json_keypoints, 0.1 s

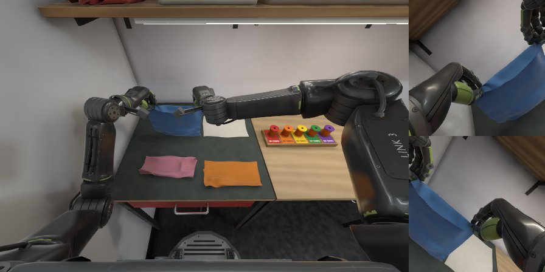R 594 28 1048, 49 12 -86, 84 21 50, 0, tips 15 43 123, 22 55 125, 4 53 124, -12 49 122, -28 52 110. L 593 218 1046, 48 -12 -87, -84 21 -50, 0, tips 16 -44 122, 21 -59 125, 4 -57 124, -13 -55 122, -28 -56 109. Base. Head 0 49. Camera 102 1 1414, 66 0 -75, 0 -100 0
{"right": {"points": [535.8, 13.8, 1151.9, 585.9, 26.1, 1043.1, 602.7, 30.3, 1053.1], "thumb": [15.5, 42.7, 122.8], "index": [21.7, 55.1, 125.4], "middle": [3.8, 53.4, 124.5], "ring": [-12.3, 49.4, 121.6], "little": [-27.8, 51.5, 109.6]}, "left": {"points": [535.5, 233.3, 1150.5, 584.6, 220.6, 1041.3, 601.5, 216.3, 1051.2], "thumb": [15.8, -44.0, 122.1], "index": [20.6, -58.6, 124.6], "middle": [3.8, -57.4, 124.1], "ring": [-12.5, -54.6, 121.8], "little": [-27.7, -55.9, 109.4]}, "base": [0.0, 0.0, 0.000], "head": [-0.001, 0.850]}

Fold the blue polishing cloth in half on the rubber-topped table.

{"right": {"points": [518.1, 13.8, 1152.9, 567.9, 25.9, 1043.9, 584.7, 30.1, 1053.9], "thumb": [16.5, 51.6, 119.5], "index": [20.7, 46.7, 122.3], "middle": [4.1, 52.7, 123.2]}, "left": {"points": [517.9, 232.2, 1151.3, 566.6, 219.4, 1041.9, 583.5, 215.1, 1051.8], "thumb": [16.8, -50.0, 119.0], "index": [20.3, -52.9, 122.6], "middle": [4.1, -56.2, 123.5], "ring": [-12.5, -54.5, 121.7]}, "base": [-0.2, 0.0, 0.000]}
